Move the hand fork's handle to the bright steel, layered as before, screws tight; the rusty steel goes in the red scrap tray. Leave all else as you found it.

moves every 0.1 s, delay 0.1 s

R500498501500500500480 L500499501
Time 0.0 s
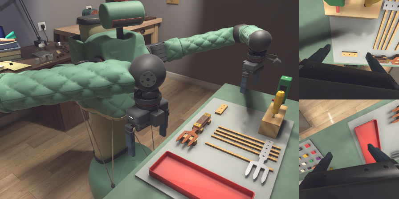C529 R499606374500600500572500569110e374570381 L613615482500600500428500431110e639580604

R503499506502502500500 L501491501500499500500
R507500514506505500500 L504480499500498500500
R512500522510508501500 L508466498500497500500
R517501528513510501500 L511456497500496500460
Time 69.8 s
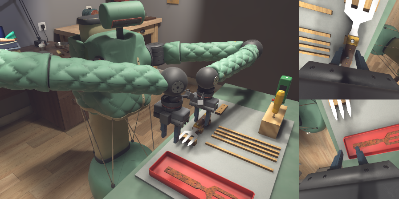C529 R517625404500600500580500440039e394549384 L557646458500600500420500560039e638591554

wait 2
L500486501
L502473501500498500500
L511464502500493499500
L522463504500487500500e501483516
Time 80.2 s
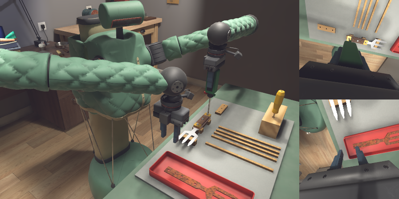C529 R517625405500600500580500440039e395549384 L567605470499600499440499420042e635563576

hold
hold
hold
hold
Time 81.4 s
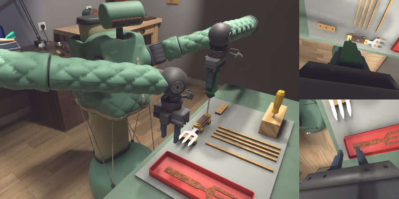C529 R517625404500600500580500440039e395549384 L567606471499600501441500420042e635563576

hold
hold
hold
hold
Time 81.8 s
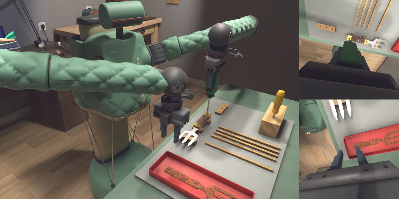C529 R517625404500600500580500440039e395549384 L567606471500600501441501420042e635563576

hold
hold
hold
hold
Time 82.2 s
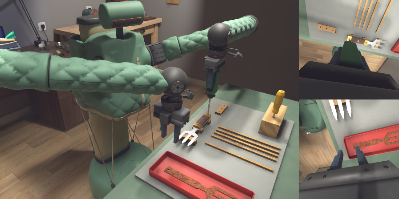C529 R517625404500600500580500440039e395549384 L567606471500600501441501420042e635563576

hold
hold
hold
hold
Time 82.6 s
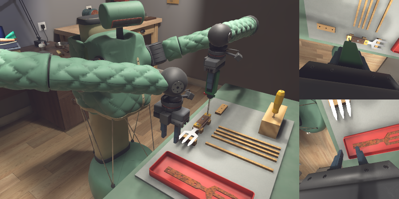C529 R517625404500600500580500440039e394549384 L567607471499600500441500420042e635563576

hold
hold
hold
hold
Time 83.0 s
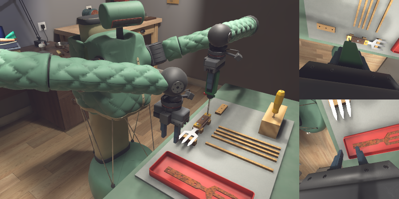C529 R517625404500600500580500440039e394549384 L567607471499600500441499419042e635563576

hold
hold
hold
hold
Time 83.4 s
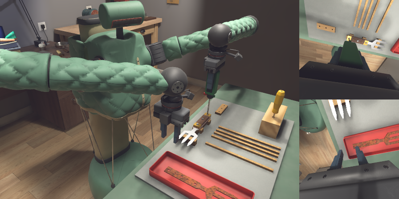C529 R517625404500600500580500440039e394549384 L567607470499600500442500419042e635563576

hold
hold
hold
hold
hold
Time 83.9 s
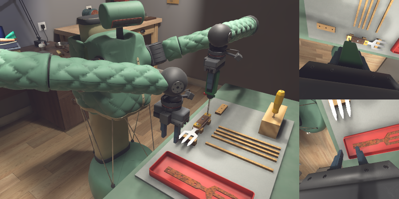C529 R517625404500600500580500440039e395549384 L567607471499600500441499419042e635563576

hold
L501501502500496499500
L501499502500491499500
L501497502500492499500
L500495502
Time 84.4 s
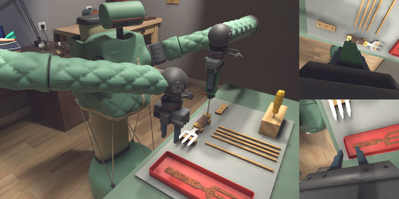C529 R517625404500600500580500440039e394549384 L567607471498600500448499415042e635563576

L500492502
L500489501e498494497
L496486497500501499500
L492485492500503499500
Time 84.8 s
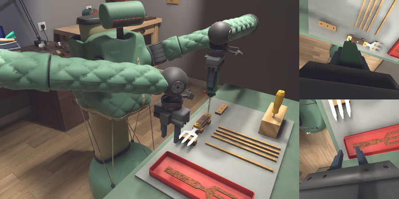C529 R517625404500600500580500440039e394549384 L567603470500600500449500414042e634560576

L485489484500505500500
L481495477499507500500
L483502480499506500500
L488506487500504500500
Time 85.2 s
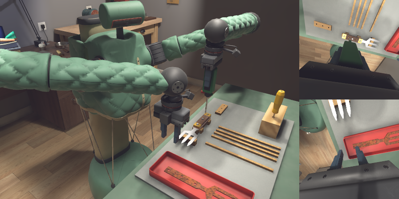C529 R517625404500600500580500440039e394549384 L561602462500600500442500419042e632558565

L494509496500502500500
L498510500e502507495
L500510502e502506498
L500508501e503507498
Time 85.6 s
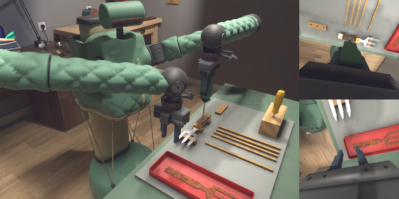C529 R517625405500600500580500440039e394549384 L559606461500600500440500420042e632559563

L501506501500500500500e502506497
hold
hold
hold
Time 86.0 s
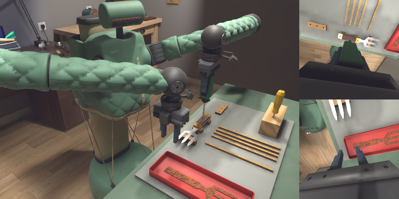C529 R517625404500600500580500440039e395549384 L559606460500600500440500420042e632559563

hold
hold
L500506501
hold
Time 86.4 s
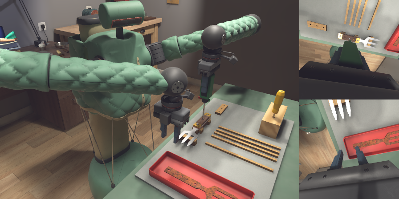C529 R517625404500600500580500440039e395549384 L559606460500600500440500420042e632559563

hold
hold
hold
hold
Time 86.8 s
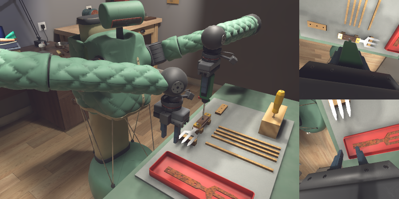C529 R517625404500600500580500440039e395549384 L559606460500600500440500420042e632559562

hold
hold
hold
hold
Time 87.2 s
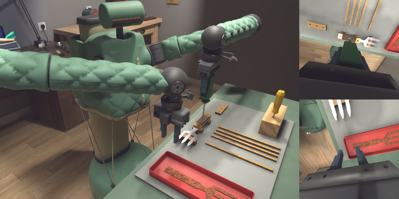C529 R517625404500600500580500440039e395549384 L559607460500600500440500420042e632559562

hold
hold
hold
hold
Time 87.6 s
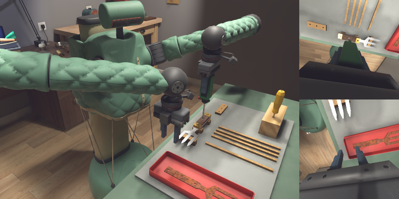C529 R517625404500600500580500440039e395549384 L559607460500600500440500420042e632559562

hold
hold
hold
hold
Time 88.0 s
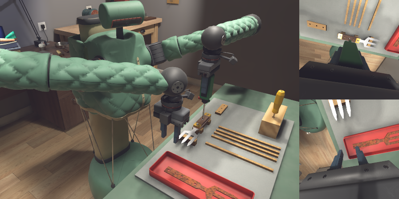C529 R517625404500600500580500440039e395549384 L559607460500600500441500419042e632559563

hold
hold
hold
hold
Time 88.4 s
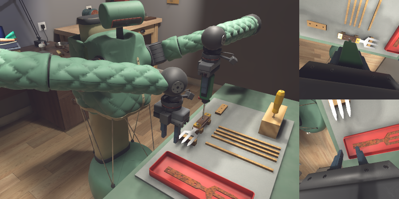C529 R517625404500600500580500440039e395549384 L559607460500600500442500419042e632559563

hold
hold
hold
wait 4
L500501502500496500500
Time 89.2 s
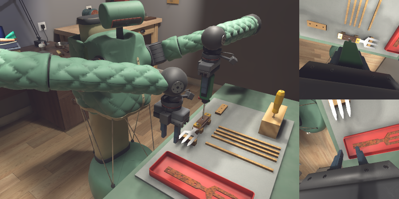C529 R517625404500600500580500440039e395549384 L559607460500600500441500419042e632559563

L500499502500491500500
L500497502500492500500
L500495502
L500492502
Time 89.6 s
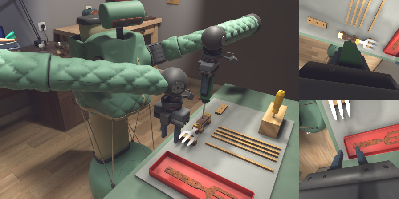C529 R517625404500600500580500440039e394549384 L559607460499600500449500414042e632559563

L499489501
L497486497499501499500
L493485492500503499500
L486489484500505500500
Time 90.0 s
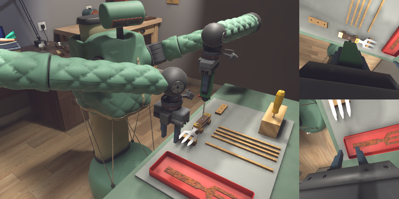C529 R517625404500600500580500440039e394549384 L558603459500600500448500415042e631556561

L481496478500507500500e491498469
L483502480500506500500e493501472
L489506488500504500500e496505480
L496509496e500508489
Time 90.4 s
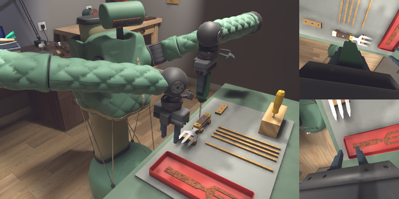C529 R517625404500600500580500440039e394549384 L552602451500600501441501419042e627555551

L499511500e502509494
L500510501
L499508501
L500507501
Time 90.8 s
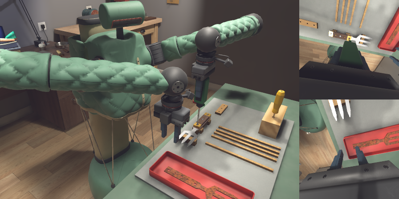C529 R517625405500600500580500440039e394549384 L551606450500600500440500420042e628557550

L500507501
hold
hold
hold
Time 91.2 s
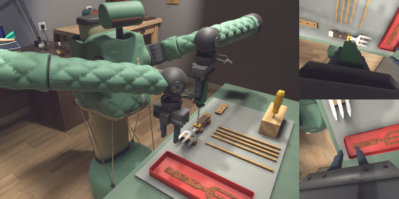C529 R517625404500600500580500440039e395549384 L551606450500600500440500420042e628557550

hold
hold
hold
hold
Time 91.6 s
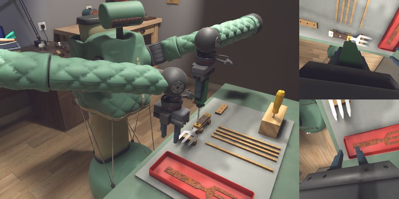C529 R517625404500600500580500440039e395549384 L551606450500600500441500420042e628557550

hold
hold
hold
hold
